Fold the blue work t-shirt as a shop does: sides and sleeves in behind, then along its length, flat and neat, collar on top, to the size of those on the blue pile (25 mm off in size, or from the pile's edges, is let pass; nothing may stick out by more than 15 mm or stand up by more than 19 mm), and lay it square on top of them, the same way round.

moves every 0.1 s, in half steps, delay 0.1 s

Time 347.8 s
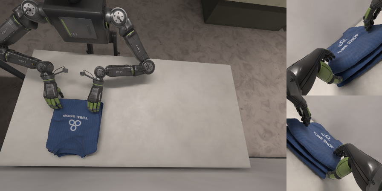C571 R388720303507593463518463409070t515505625i521589626m504589625r487590622l472591608e308678369 L440718300492593463521538590069t515495625i521411625m504411625r487410622l473409609e524693359

hold
hold
Rt500503500i500496500m500495500r500495500l500494501 L501498503t500496500i500506500m500505500r500505500l500505501
Rl500493501 Ll500505501
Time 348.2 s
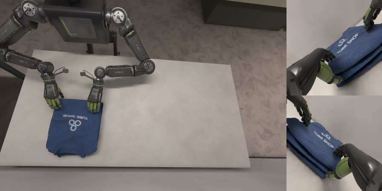C571 R388720303507593463518463409068t515505625i521588626m504588625r487589622l472589609e308678369 L440718299491593463521538590068t515495625i521412625m504412625r487411622l473411609e524692359

Ri500496500m500495500r500495500l500494500 Lt500496500i500506500m500505500r500505500l499503500
Rt500503500i500496500m500495500r500495500l500496500 L502500501t500496500i500505500m500505500r500505500l499499499
Ri500496500m500495500r500495500l500496500 Li500505500m500505500r500505500l499497498
Ri500496500m500495500r500495500l500495500 Lt500496500i500505500m500505500r500505500l499497498
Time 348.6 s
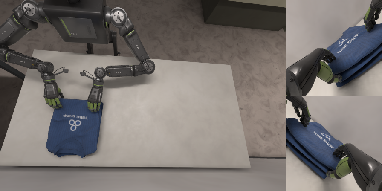C571 R388720303507593463518463409058t515509625i521583626m504581625r488582622l472582609e308678369 L440718299491593463521538590055t515490625i521420625m504419625r487418622l473418611e525692359

Rt500503500i500495500m500495500r500495500l500496500 Lt500496500i500505500m500505500r500505500l499492498
Ri500495500m500495500r500495500l500496500 Lt500496500i500505500m500505500r500505500
Rt500503500i500495500m500495500r500495500l500495500 Lt499496500i500505500m500505500r500505500
Rt500504500i500494500m500495500r500495500 Lt499496500i500504500m500505500r500505500
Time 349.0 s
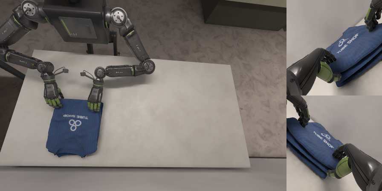C571 R388720303507593463518463409049t515511625i521577626m504575625r488576622l472576609e308678369 L440718299491593463520538590045t515485625i521426625m504425625r487424622l472410609e525692359

Rt500504500i500494500m500495500r500495500l500495500 Lt500495500i500504500m500505500r500505500
Rt500505500i500494500m500495500r500495500l500495500 Lt500495500i500504500m500505500r500505500
Rt500505500i500494500m500495500r500495500l500495500 Lt500496500i500504500m500505500r500505500
Rt500506500i500494500m500495500r500495500l500495500 Lt500496500i500504500m500505500r500505500
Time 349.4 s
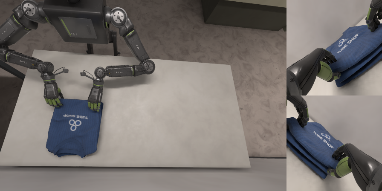C571 R388720303507593463518463409037t515517625i521569626m504569625r488569622l472570609e308678369 L440718299492593463520538590034t515480625i521431625m504431625r488431622l472410609e525692359

Rt500506500i500494500m500495500r500495500l500495500 Lt500495500i500504500m500505500r500505500
Rt500507500i500494500m500495500r500495500l500495500 Lt500495500i500504500m500505500r500505500
Rt500507500i500494500m500495500r500495500l500494500 Lt500495500i500504500m500505500r500505500
Rt500507500i500494500m500495500r500494500l500494500 Lt500495500i500504500m500506500r500505500
